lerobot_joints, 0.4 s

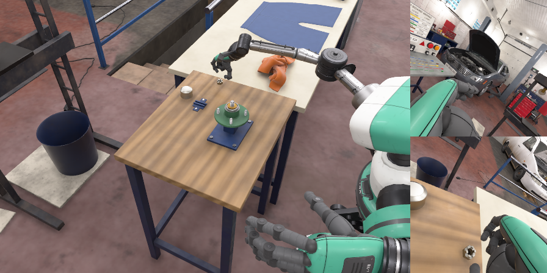R joints 117 58 -98 58 71 -64 41, 691 -527 895, 1 1 -100, 81 -58 0, 26, tips 16 18 106, 16 75 108, 6 43 74, -10 41 66, -22 40 59. L joints 66 77 29 115 83 -88 91, 401 382 1323, 73 -64 -25, -68 -71 -17, 96, tips 15 12 123, 21 -106 124, 4 -106 125, -13 -107 122, -28 -104 102. Torso joints 132. Base. Camera 440 675 1763, 19 -68 -71, -97 -25 -1
{"right_j1.pos": 116.9, "right_j2.pos": 57.5, "right_j3.pos": -97.8, "right_j4.pos": 58.1, "right_j5.pos": 71.4, "right_j6.pos": -64.4, "right_j7.pos": 40.6, "right_grip.pos": 27, "right_thumb_x.pos": 16.4, "right_thumb_y.pos": 18.1, "right_thumb_z.pos": 106.4, "right_index_x.pos": 16.2, "right_index_y.pos": 75.2, "right_index_z.pos": 108.1, "right_middle_x.pos": 6.4, "right_middle_y.pos": 43.2, "right_middle_z.pos": 73.7, "right_ring_x.pos": -9.8, "right_ring_y.pos": 40.6, "right_ring_z.pos": 65.7, "right_little_x.pos": -21.7, "right_little_y.pos": 39.6, "right_little_z.pos": 59.1, "left_j1.pos": 65.9, "left_j2.pos": 77.4, "left_j3.pos": 29.5, "left_j4.pos": 114.6, "left_j5.pos": 82.6, "left_j6.pos": -87.7, "left_j7.pos": 90.8, "left_grip.pos": 100, "left_thumb_x.pos": 15.0, "left_thumb_y.pos": 12.0, "left_thumb_z.pos": 123.1, "left_index_x.pos": 21.1, "left_index_y.pos": -105.6, "left_index_z.pos": 124.2, "left_middle_x.pos": 4.0, "left_middle_y.pos": -106.2, "left_middle_z.pos": 125.3, "left_ring_x.pos": -12.6, "left_ring_y.pos": -106.9, "left_ring_z.pos": 121.5, "left_little_x.pos": -28.1, "left_little_y.pos": -104.4, "left_little_z.pos": 102.2, "t1.pos": 131.8, "forward.pos": 0.0, "left.pos": 0.0, "turn_left.pos": 0.0}

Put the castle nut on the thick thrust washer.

{"right_j1.pos": 115.1, "right_j2.pos": 56.5, "right_j3.pos": -100.5, "right_j4.pos": 55.5, "right_j5.pos": 73.7, "right_j6.pos": -59.6, "right_j7.pos": 38.3, "right_grip.pos": 21, "right_thumb_x.pos": 16.4, "right_thumb_y.pos": 23.9, "right_thumb_z.pos": 105.4, "right_index_x.pos": 17.2, "right_index_y.pos": 68.9, "right_index_z.pos": 106.1, "right_middle_x.pos": 6.4, "right_middle_y.pos": 43.6, "right_middle_z.pos": 72.9, "right_ring_x.pos": -9.9, "right_ring_y.pos": 40.6, "right_ring_z.pos": 65.5, "right_little_x.pos": -21.5, "right_little_y.pos": 39.6, "right_little_z.pos": 59.3, "left_j1.pos": 65.9, "left_j2.pos": 77.3, "left_j3.pos": 29.5, "left_j4.pos": 114.6, "left_j5.pos": 82.6, "left_j6.pos": -87.8, "left_j7.pos": 90.9, "left_grip.pos": 100, "left_thumb_x.pos": 15.0, "left_thumb_y.pos": 12.0, "left_thumb_z.pos": 123.1, "left_index_x.pos": 21.1, "left_index_y.pos": -105.6, "left_index_z.pos": 124.2, "left_middle_x.pos": 4.0, "left_middle_y.pos": -106.2, "left_middle_z.pos": 125.3, "left_ring_x.pos": -12.6, "left_ring_y.pos": -106.9, "left_ring_z.pos": 121.5, "left_little_x.pos": -28.1, "left_little_y.pos": -104.4, "left_little_z.pos": 102.2, "t1.pos": 132.0, "forward.pos": 0.0, "left.pos": 0.0, "turn_left.pos": 0.0}
